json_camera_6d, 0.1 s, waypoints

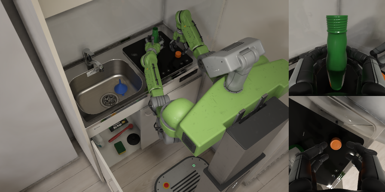R 224 -300 1739, 1 59 81, 89 36 -27, 48, tips 19 -32 147, 18 32 147, -18 32 147, -18 -32 146. L 70 -362 1724, 17 -65 74, 98 14 -11, 37, tips 18 28 146, 18 -25 146, -18 -27 146, -18 30 146. Camera 2004, -1 -59 -81
{"right": {"position": [0.224, -0.300, 1.739], "rotation": [0.450, -0.722, 0.525, 0.893, 0.359, -0.271], "gripper": 0.048, "thumb": [0.019, -0.032, 0.147], "index": [0.018, 0.032, 0.147], "middle": [-0.018, 0.032, 0.147], "ring": [-0.018, -0.032, 0.146]}, "left": {"position": [0.070, -0.362, 1.724], "rotation": [0.034, -0.749, -0.662, 0.985, 0.139, -0.107], "gripper": 0.037, "thumb": [0.018, 0.028, 0.146], "index": [0.018, -0.025, 0.146], "middle": [-0.018, -0.027, 0.146], "ring": [-0.018, 0.030, 0.146]}}

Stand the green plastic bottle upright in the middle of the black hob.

{"right": {"position": [0.225, -0.301, 1.740], "rotation": [0.450, -0.722, 0.525, 0.893, 0.359, -0.272], "gripper": 0.048, "thumb": [0.019, -0.032, 0.147], "index": [0.018, 0.032, 0.147], "middle": [-0.018, 0.032, 0.147], "ring": [-0.018, -0.032, 0.147]}, "left": {"position": [0.070, -0.362, 1.724], "rotation": [0.035, -0.752, -0.658, 0.984, 0.139, -0.108], "gripper": 0.025, "thumb": [0.019, 0.029, 0.146], "index": [0.018, -0.026, 0.146], "middle": [-0.018, -0.028, 0.146], "ring": [-0.018, 0.031, 0.146]}}
